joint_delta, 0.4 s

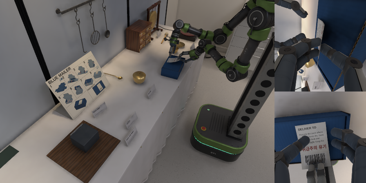R joints -16 25 83 37 -93 111, 598 -12 138, 3 -2 -100, 1 -100 2, 40, tips 0 -29 146, 12 28 146, -12 28 146. L joints -41 -4 108 -16 -88 44, 515 3 121, 88 8 -47, -47 -5 -88, 0, tips 0 7 144, 12 -6 145, -12 -8 145. Torso joints 618. Base. Camera 262 1423 1006, 31 -67 -67, -91 -42 1

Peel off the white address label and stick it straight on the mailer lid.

R480498435497568474501t500500500i500501500m500500500 L500498494500508503500t500495498i500506497m500505498 B500500500
